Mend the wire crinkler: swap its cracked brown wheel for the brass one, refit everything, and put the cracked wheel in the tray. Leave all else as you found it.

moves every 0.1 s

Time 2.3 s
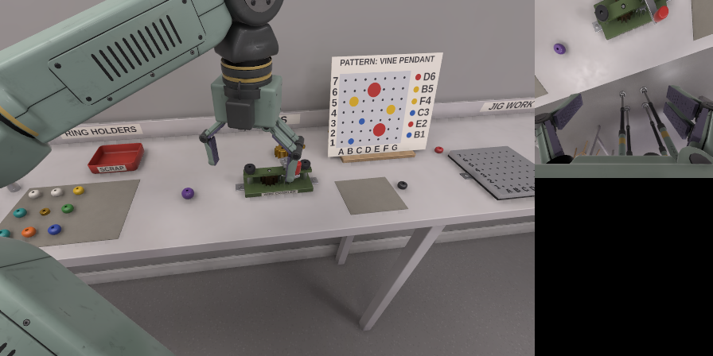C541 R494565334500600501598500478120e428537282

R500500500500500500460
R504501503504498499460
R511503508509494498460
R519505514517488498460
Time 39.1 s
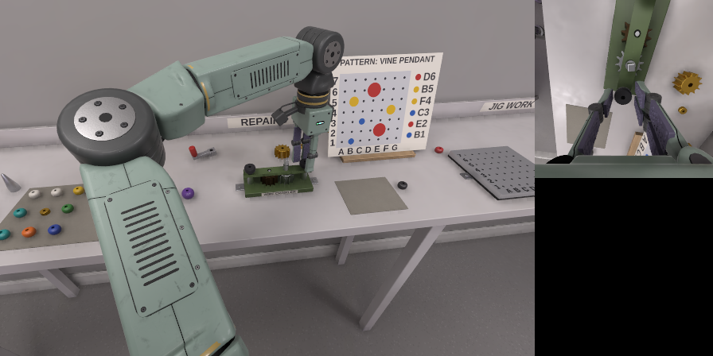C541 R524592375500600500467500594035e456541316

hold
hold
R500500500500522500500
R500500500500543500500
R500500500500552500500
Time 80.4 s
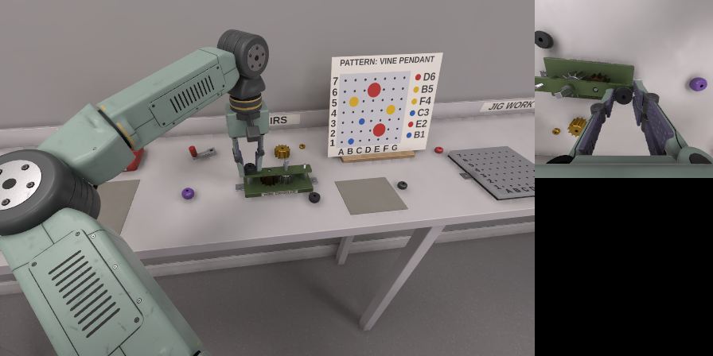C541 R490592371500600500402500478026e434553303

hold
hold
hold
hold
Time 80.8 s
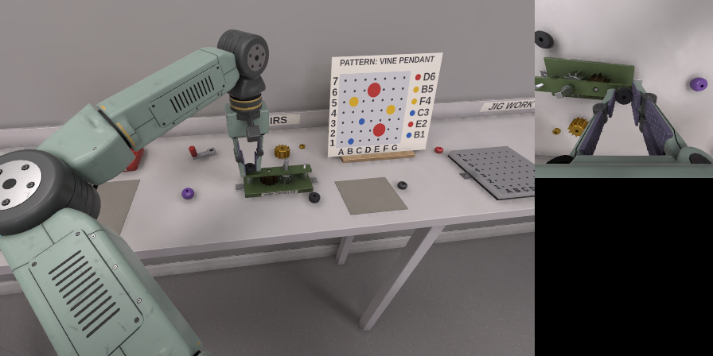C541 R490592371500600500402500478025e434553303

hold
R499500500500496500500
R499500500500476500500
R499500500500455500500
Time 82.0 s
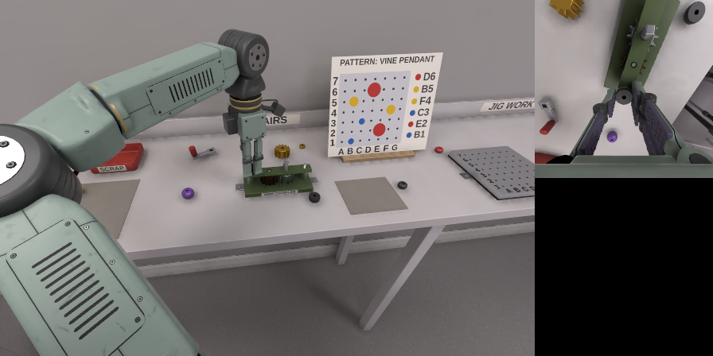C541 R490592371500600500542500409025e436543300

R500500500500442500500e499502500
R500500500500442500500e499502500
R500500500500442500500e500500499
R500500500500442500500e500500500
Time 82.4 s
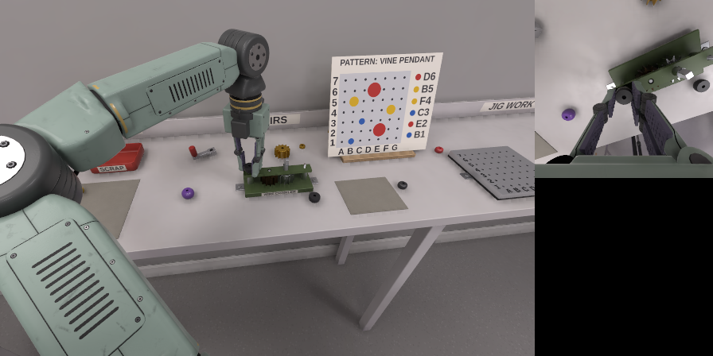C541 R490591371500600500598500481025e436543300

R500500500500442500500e500500500
R500500500500443500500e499503501
R500500500500441500500
R499500500500441500500e499502500
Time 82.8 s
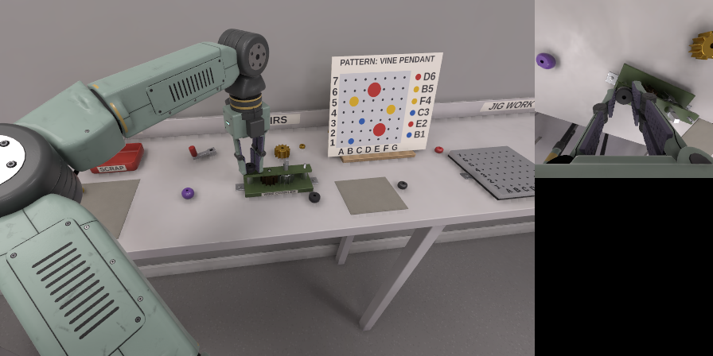C541 R490591371500600500580500560025e436543300

R499500500500441500500e500500500
R499500500500442500500e499502500
R499500500500442500500e500500500
R499500500500442500500
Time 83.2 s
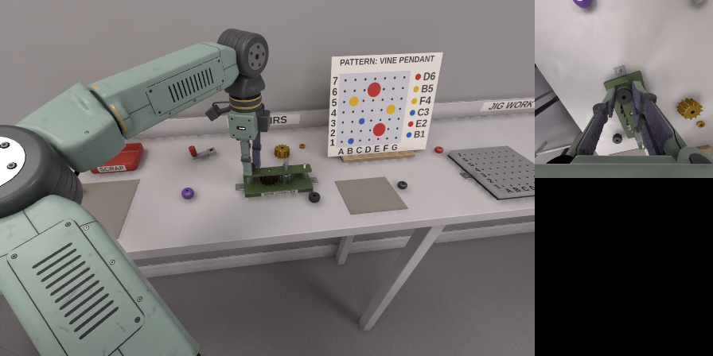C541 R490591371500600500509500600025e436543300

R499500500500441500500e501494498
R499500500500446500500e500499500
R499500500500465500500
R499500500500486501510
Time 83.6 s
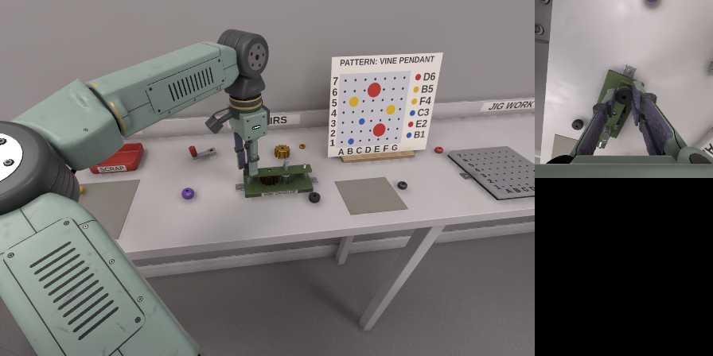C541 R490592371500600500450500586025e436542299

hold
R499500500500500500500
hold
hold
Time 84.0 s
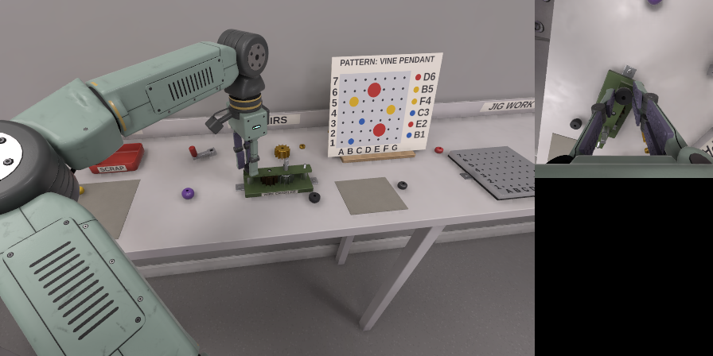C541 R490592371500600500449500586028e436541299

hold
hold
hold
R500500500500523500500
R500500500500546500500
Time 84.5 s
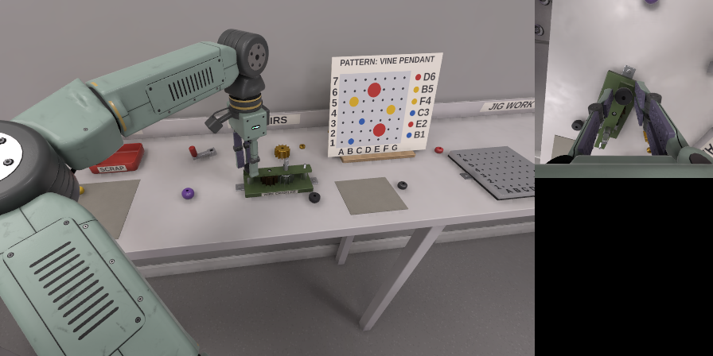C541 R490591371500600500460500591035e436542299

R500500500500557500500e496519507
R500499500500557500500
R500500500500559500500
R500500500500559500500
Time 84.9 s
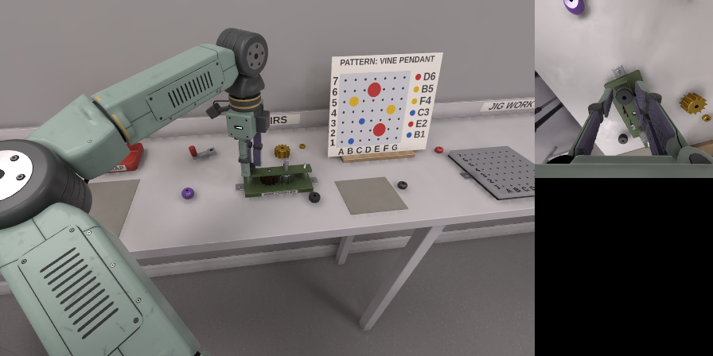C541 R490591371500600500539500592035e434549302

R500500500500559500500
R500500500500557500500e500501501
R500500500500558500500
R500500500501559501500e500498499
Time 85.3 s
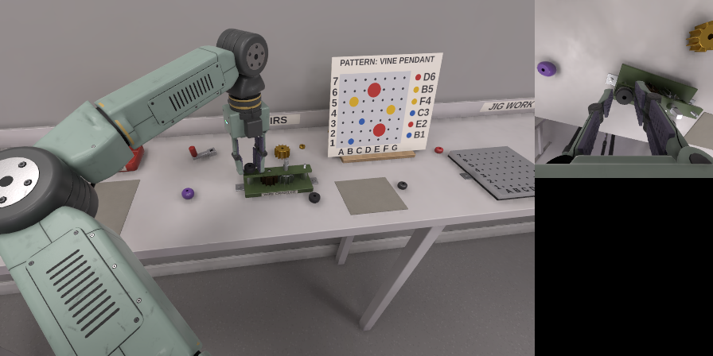C541 R490591371500600500595500532035e434552303

R500501500501559500500e500498499
R500500500500558500500
R500500500500558500500e501498500
R500500500500559500500
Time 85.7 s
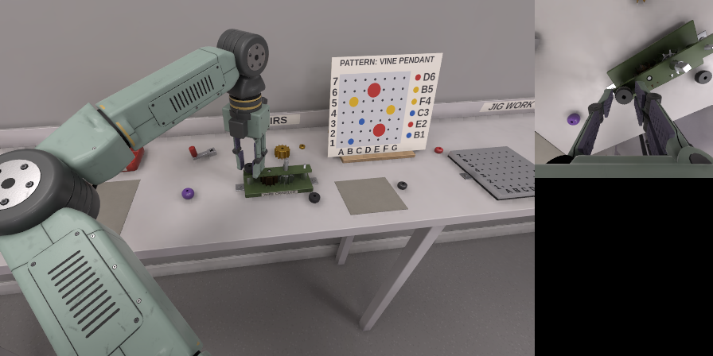C541 R490592371500600500587500450035e434552303

R500499500500557500500e500503501
R500500500500557500500e501497500
R500501500500558500500
R500500500500558500500e500502501
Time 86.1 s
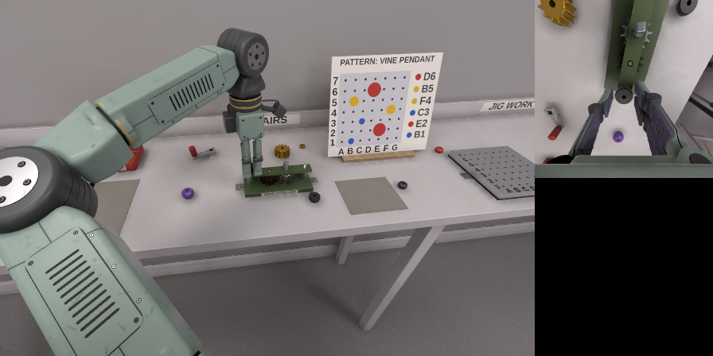C541 R490591371500600500521500402035e434552303

R500500500500557500500e500498499
R500500500500559500500
R500500500500558500500e500498499
R500501501500557500500e501496499
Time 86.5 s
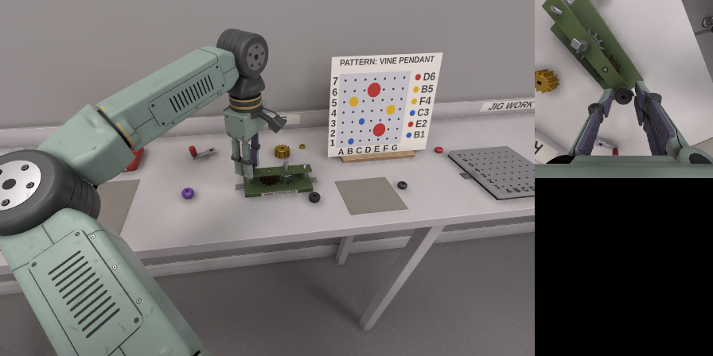C541 R490591371500600500451500413035e434552303

R500499500500558500500
R500500500500554500500e499504501
R500500500500535500500
R500500500500513500500
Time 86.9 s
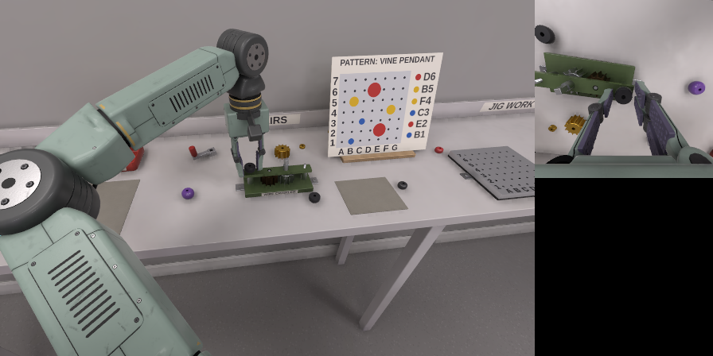C541 R490592371500600500403500476035e434553303

hold
R500500500500500500465
hold
hold
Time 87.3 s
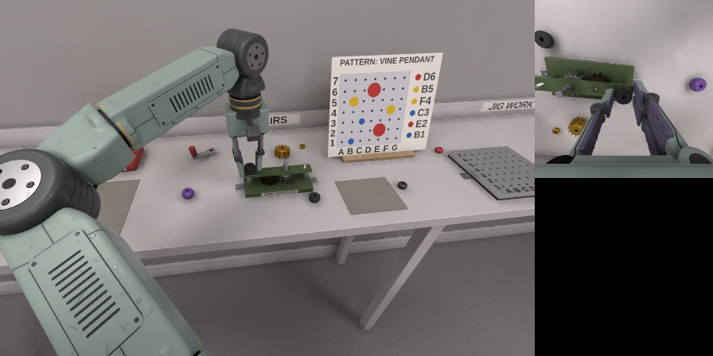C541 R490591371500600500402500478027e434553303

hold
hold
hold
hold
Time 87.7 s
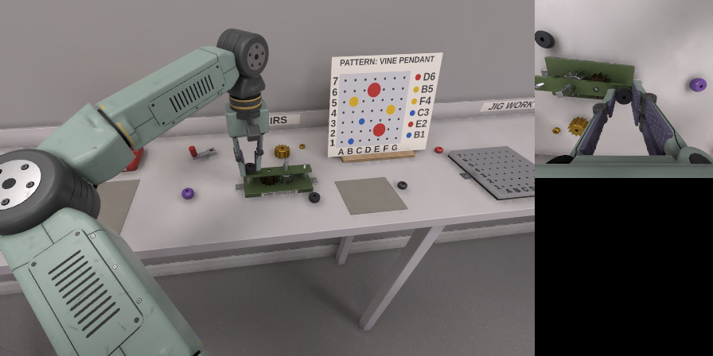C541 R490591371500600500403500478025e434553303

hold
R499500500500496500500
R499500500500477500500
R499500500500456501500
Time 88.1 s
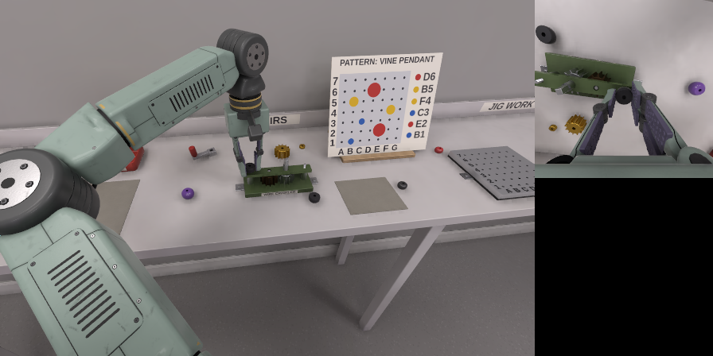C541 R490591371501600500406501466024e434552303

R499500500500444500500
R499500500500441500500e503481492
R499500500500442500500
R499500500500441500500
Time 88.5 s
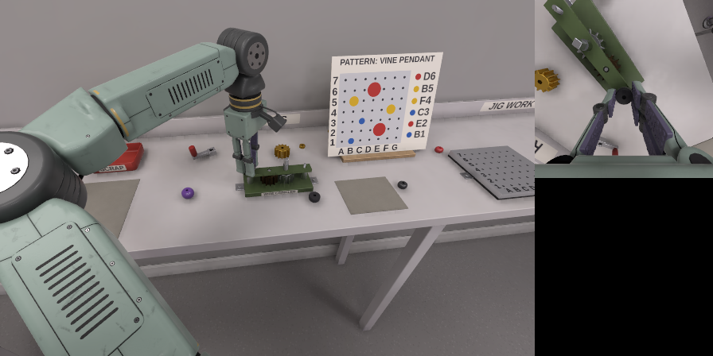C541 R490591371501600501461501408024e435545300

R499500500500442500500e501494498
R499500500500442500500e500498500
R499500500499442500500e499504502
R499500500500440500500
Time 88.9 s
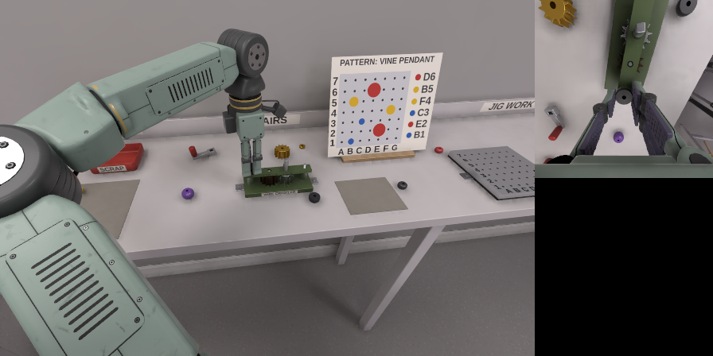C541 R490591371500600500541500409024e435543300

R499500500500440500500e500501500
R500500500500442500500e500502501
R500501500500442500500e500500500
R500501500500441500500e500500500
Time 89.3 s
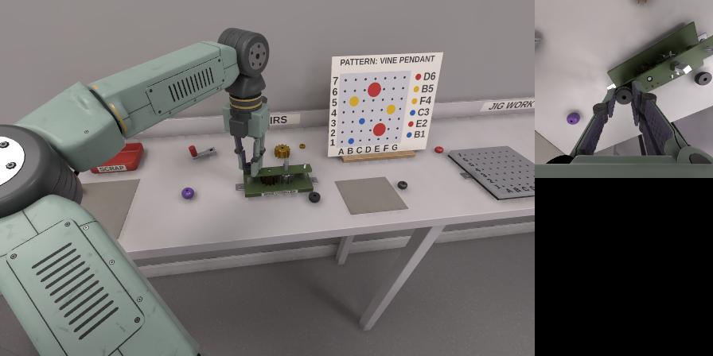C541 R490591371500600501592500461024e436543299

R499501500500443500500
R499501500500442500500e499502500
R499501500500443500500e499502500
R500501500500441499500e498506502
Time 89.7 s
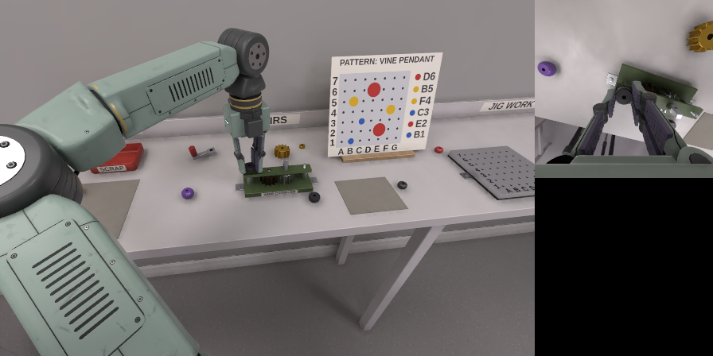C541 R490591371500600500586500552024e436543300

R500501500500442500500e500500500
R500501500500441500500e499501500
R499501500500442500500e499500499
R499501500500441500500
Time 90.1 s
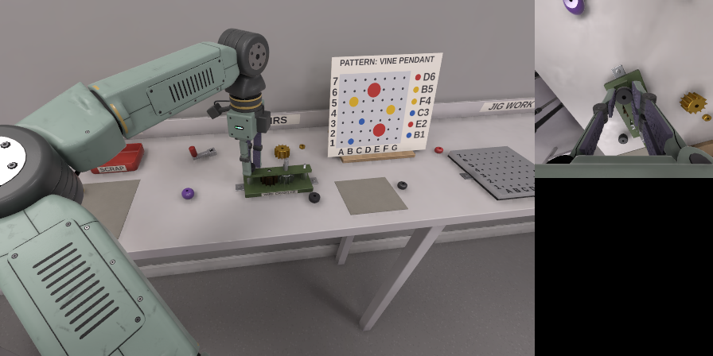C541 R490591371500600500520500598024e436543300

R499501500500441500500e503490496
R500501500500446500500e500499499
R500499500500466500500
R500497500500487500500
